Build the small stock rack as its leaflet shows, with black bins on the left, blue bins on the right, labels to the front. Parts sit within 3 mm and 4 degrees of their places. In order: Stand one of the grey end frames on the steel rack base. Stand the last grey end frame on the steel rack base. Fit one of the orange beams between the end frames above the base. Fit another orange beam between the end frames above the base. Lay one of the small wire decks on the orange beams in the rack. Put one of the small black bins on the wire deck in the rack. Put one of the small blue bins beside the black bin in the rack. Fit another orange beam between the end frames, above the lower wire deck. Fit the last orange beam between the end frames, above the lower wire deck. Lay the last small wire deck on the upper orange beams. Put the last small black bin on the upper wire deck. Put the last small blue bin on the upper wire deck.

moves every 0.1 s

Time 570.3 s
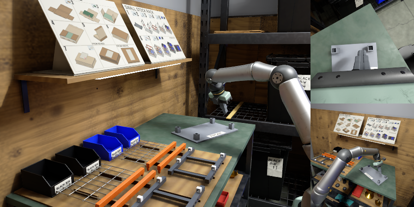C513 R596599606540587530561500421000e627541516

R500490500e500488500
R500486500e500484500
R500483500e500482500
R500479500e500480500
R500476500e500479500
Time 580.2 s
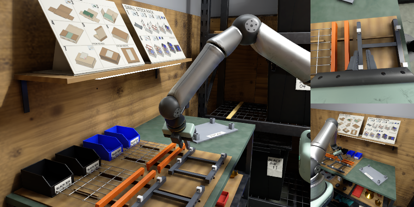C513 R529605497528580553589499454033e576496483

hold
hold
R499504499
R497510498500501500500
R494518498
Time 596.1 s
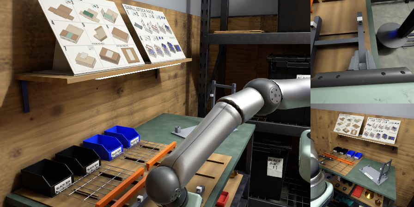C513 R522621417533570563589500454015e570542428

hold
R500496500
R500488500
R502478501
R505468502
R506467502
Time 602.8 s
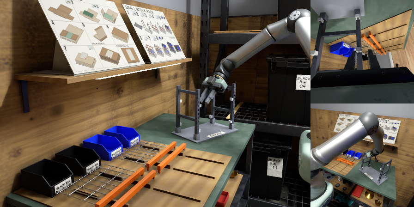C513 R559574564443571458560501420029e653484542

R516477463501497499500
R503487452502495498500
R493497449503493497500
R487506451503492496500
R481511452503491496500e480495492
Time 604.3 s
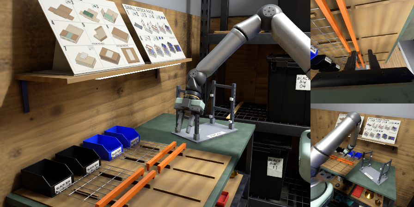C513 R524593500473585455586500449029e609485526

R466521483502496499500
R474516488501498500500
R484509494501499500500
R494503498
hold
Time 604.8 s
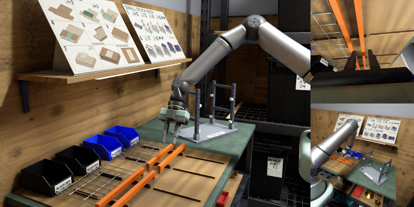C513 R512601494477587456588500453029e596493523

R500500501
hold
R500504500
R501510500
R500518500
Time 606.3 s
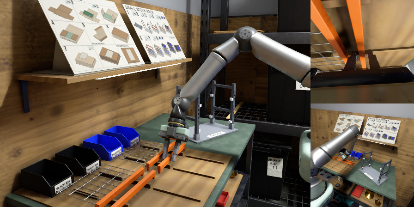C513 R512618494476587456588500453018e590504526

hold
hold
R500498500
R500492500
R501483500
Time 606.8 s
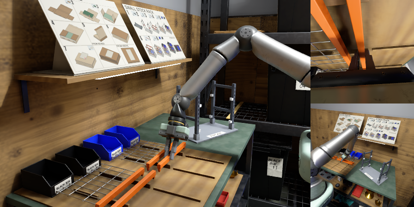C513 R512616494476587456588500453014e591503526

R504474499
R507467499e516478497
R507471499
R505480500
R502490499
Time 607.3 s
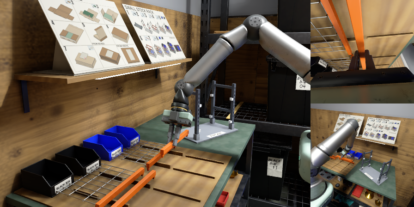C513 R515602494476587456588500453014e598493524

hold
hold
hold
R508498505500502500500
R518496512500504500500
R529494521500506500500
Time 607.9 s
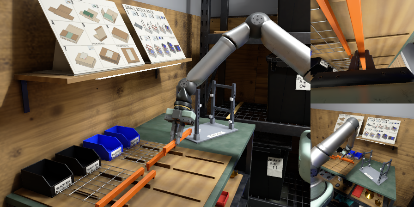C513 R519601496475587457587500450014e601490525

R536494526500508500500
R540495529500510500500
R541497531500510500500
R540499533500510500500
R539500535500510499500e536492513
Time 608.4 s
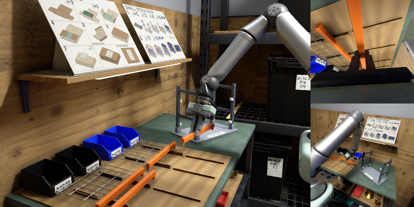C513 R541599512467586462576501435014e621481530

R537501536499510499500e535495513
R536502538499510500500e533497510
R533503540500509500500e530499509
R531503542501508500500e528500509
R529503543500506499500e524503509
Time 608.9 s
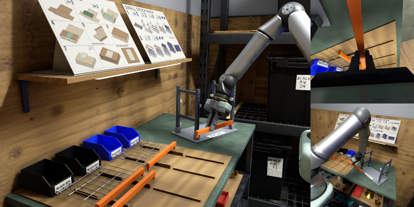C513 R560600534461586468563500423014e639480536

R527503545500505499500
R524502547
R522502547
R518501547
R512501545
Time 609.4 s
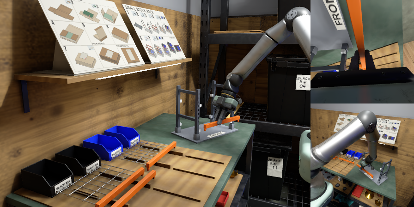C513 R573601560460586470560500420014e648485542

R501502535
R492502521e497513510
R492501510e498507506
Re499502502
hold
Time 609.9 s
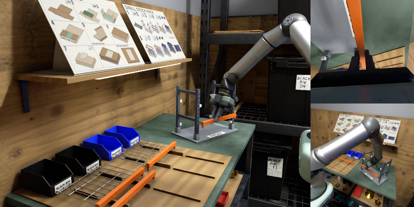C513 R572602571460587470560500420014e648490546

hold
R501500501
R501500503500501500500
R499500505500503500500
R496501507500505500500
R494501508500505500500
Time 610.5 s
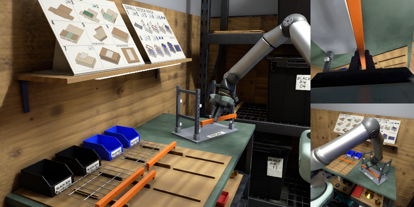C513 R572602573459587472556500417014e647490547

R493501508500505500500
R494501503
R495501499
R496501500501498500500
R497502502500496500500
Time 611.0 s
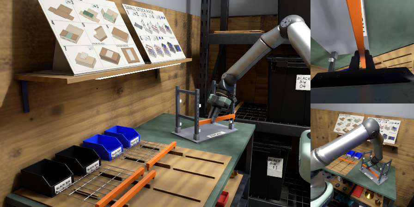C513 R569603575458587473554500416014e645491547

R497502503500494500500
R498502503500494500500
R499503502
R500504501
R501506501
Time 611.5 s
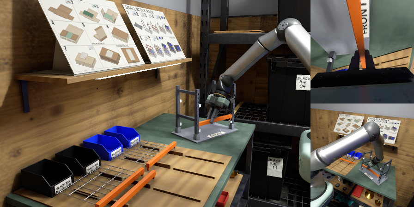C513 R568604576460587470560500420014e644494549

R501508500
R500509500
R500508500
R500505500
hold
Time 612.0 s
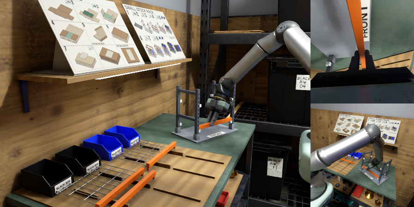C513 R568608576460587470560500420014e643497551

hold
hold
R500500500500500500514
R500500500500500500513
hold
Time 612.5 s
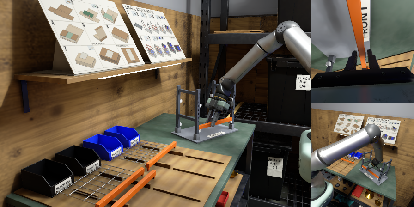C513 R568609576460587470560500420027e643497551

hold
R501495501
R503486503
R505479500
R505476492
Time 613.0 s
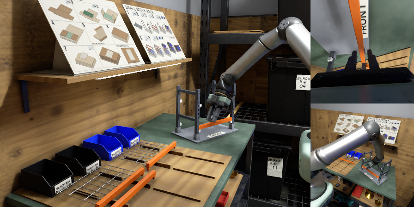C513 R570602576460587470559500420027e645493549

R501480478500500500504
R496487460
R492493449500499501500e501480483
R490495447e500483484
R488495448e496485483
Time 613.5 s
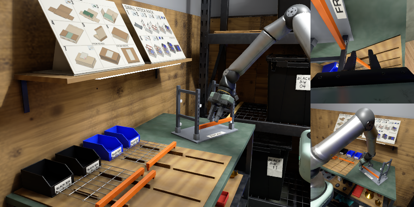C513 R566596552459586470560501420031e646482539

R486495447499499500500
R484495448499499501500
R482496449
R480497449500499501500
R479497449500498501500
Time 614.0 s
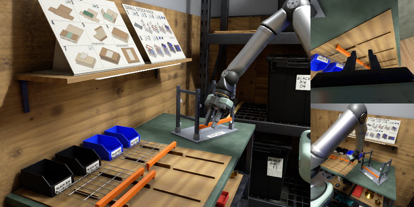C513 R556594523459586469561502421031e639475530

R477497451499498502500
R475498452500498502500
R474499453500498502500
R472499452500498502500
R471499454500498502500
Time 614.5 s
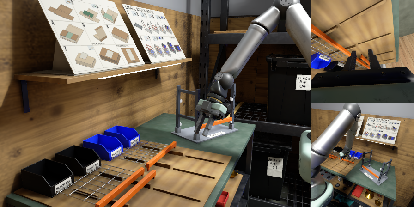C513 R541593496457584468564503423031e626474523

R469500455500497502500
R468501456501496502500
R467501457501496502500
R465501457501496502500
R464502459501496501500e466508474
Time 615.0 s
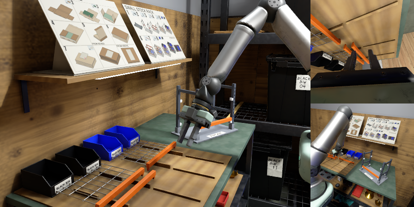C513 R522594472457583466570507429031e607476511

R464503459502495501500
R464504460502495500500
R463504461501494499500
R462505463501493499500
R461505464501493499500
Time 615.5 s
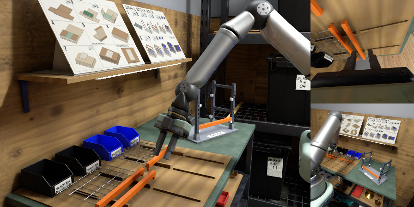C513 R501596450463585463578507438031e588483493

R461505463501492498500
R461506465500491497500
R460507466499491496500
R466507471499492497500
R475505478499493498500
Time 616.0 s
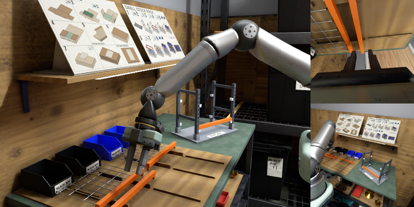C513 R481600432475587457587501451031e572501477

R485502488499496499500
R493501495
hold
hold
R500500501
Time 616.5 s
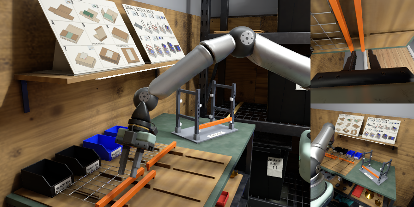C513 R478600430476587456588500453031e569506475

hold
R500501500
R500507500e498505504
R500514500
R500522501
R500527500
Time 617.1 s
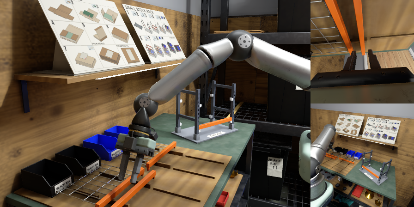C513 R478606430476587456588500453031e568510476

R501526500
R500521500
R500516500
R500512500
R500507500
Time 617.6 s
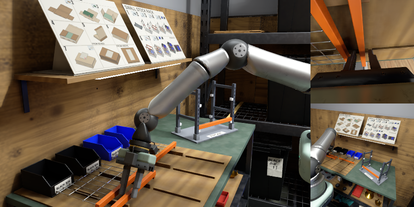C513 R478617430476587456588500453031e565516476

hold
hold
R500500500500500500470
hold
hold
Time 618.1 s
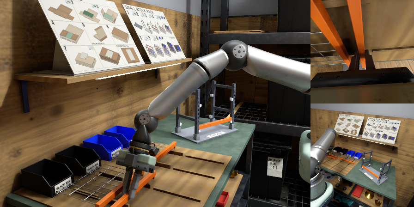C513 R478618430476587456588500453014e565517476

hold
R500498500
R501492500
R501483500
R504473501
R507468502
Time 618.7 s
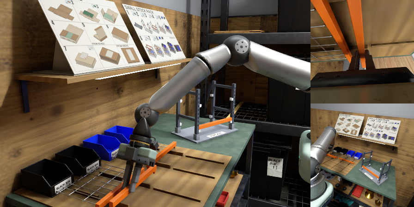C513 R479611430476586456588500453014e567511476

R506471502
R505480501
R503490500
hold
hold
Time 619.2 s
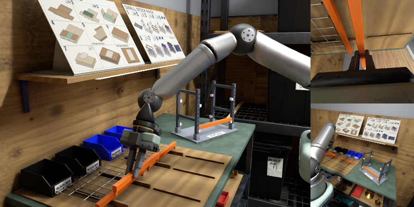C513 R481601431476587456588500453014e570504477

hold
R505493506501499500500
R512485513501498501500
R519476521502497502500
R525470527502497502500
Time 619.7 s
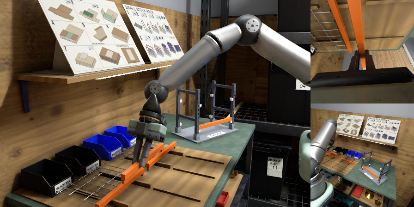C513 R488594438475587457590504456014e575497480

R528466530502496501500e528465521
R529466531503495501500e530467520
R528467531503495502500
R528467532503496502500
R528468533503496501500
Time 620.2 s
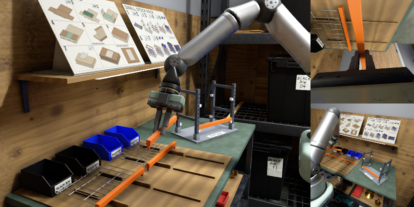C513 R503575455475588460592509463014e593478490

R528469534503495501500
R528469535503495501500
R528470536503495502500
R527471537503495502500
R527473539504494501500
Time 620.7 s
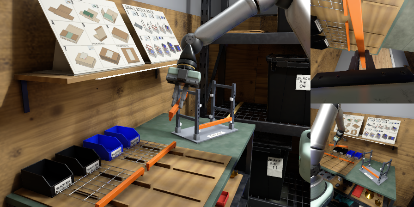C513 R519558475475589463595515473014e612466493

R527474540504494501500
R526475541504494502500
R525478542504494502500
R524480544504494501500
R524482546504493502500
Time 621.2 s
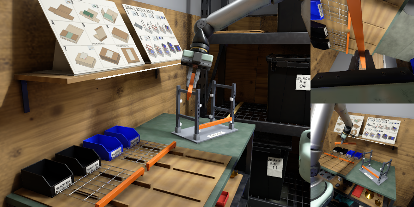C513 R534546498476591467597520485014e627460493

R523485547505492502500
R522489548506491502500
R521493549506490502500
R520496551507489502500e506503514
R517500551508488502500
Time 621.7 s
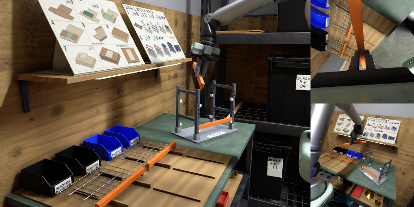C513 R546542526477594473597525507014e633459497

R515504551509486502500
R514507549509485502500
R512510546510485502500
R509511542510484501500
R507512538509484500500
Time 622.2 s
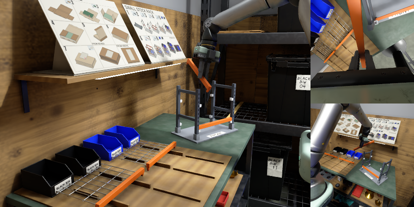C513 R552546551481597484589524540014e632463507

R507514536509484500500
R506514534509484500500
R505514531509484499500
R504515530509484498500
R504515529508484497500
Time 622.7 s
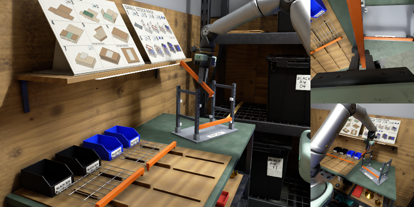C513 R555555570487599495571513569014e629468516

R503515528508484497500
R503515526508484497500
R503515525507484496500
R502515525507484495500
R502517525507484494500
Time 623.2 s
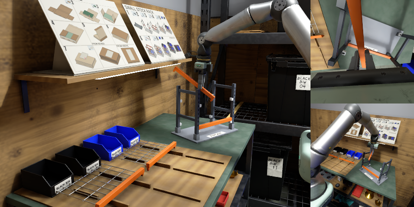C513 R557564584496600505546497589014e625475524

R502516524506484494500e493514515
R502516523505484494500e493515515
R502516523505484493500e491515513
R501516521505484492500
R501516521504484492500
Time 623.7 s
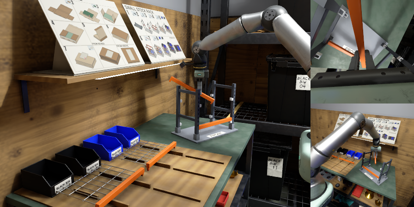C513 R558573597507599515515485598014e619483532

R501516521503484492500
R502516521503484491500
R502516520503485490500
R501516520502485490500
R500517519501485490500
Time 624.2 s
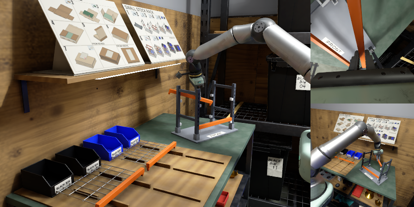C513 R559582609519596522482481597014e612495538

R501517519500485490500
R501517519500486489500
R501517519499486488500
R500517519498486488500
R501516519498486489500
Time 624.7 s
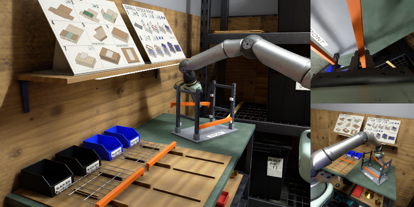C513 R560592619533591527453491588014e604511543

R500517517498487489500
R501518515499488489500
R504519505499492493500
R507517495
R505510495
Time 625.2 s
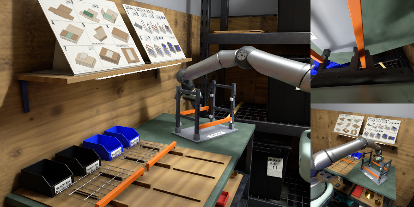C513 R562601622540586530440500580014e599523545

R501503498
R500500499
hold
hold
R498499499
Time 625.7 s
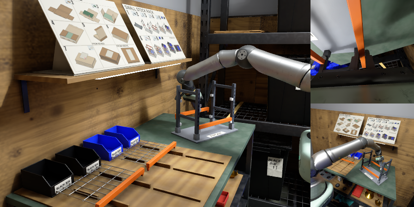C513 R562602622540587530440500580014e600522545

R498499498
R501500495500502500500
R505501493500505500500
R506501492500506500500
R506501492500506500500
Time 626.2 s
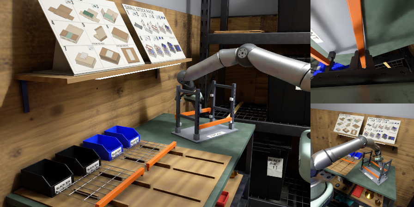C513 R563602619542586527446500584014e600520544

R506501496
R505501500
R503501501500498500500
R502502498500495500500
R503502496500494500500
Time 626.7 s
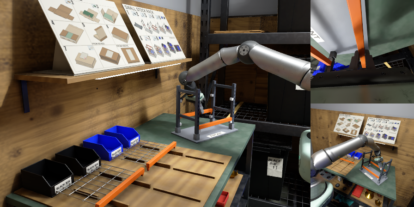C513 R565603618541586529443500582014e601517544

R503502496500494500500
R501503498
R499504499
R499506500
R500508499
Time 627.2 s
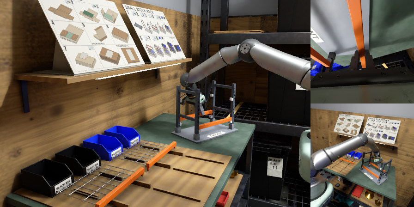C513 R566606617540586530440500580014e602515544

R500509500
R499508500
R499505500
hold
hold
R500501500500500500514
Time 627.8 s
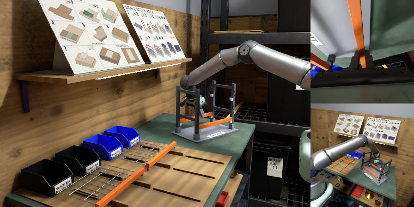C513 R566608617540586530440500580014e601517544

R500501500500500500513
hold
hold
R499495500e503498501
R496486498e503494499
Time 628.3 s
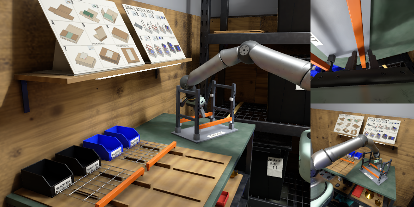C513 R566608617540586530440500580027e602517545

R493476495500500501500
R491468491500501503500
R490463486501504507500
R488459481501506513500
R485457478501507516540
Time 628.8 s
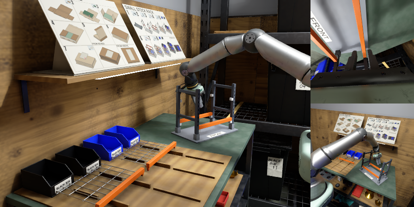C513 R560590610531590529445492583027e606502540

R485459479501507517540
R483462479500506518540
R483463480500506518510
R481465480500506517500
R479468479500506517500
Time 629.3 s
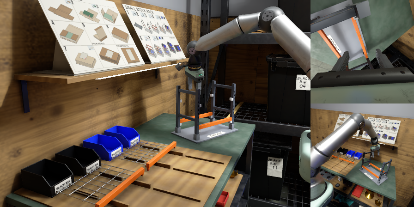C513 R550568599503596529461475589069e617483530

R479470479499505518500
R477472478499505518500e518481488
R475476477499505518500
R473480475498505518500
R471485472498505518500
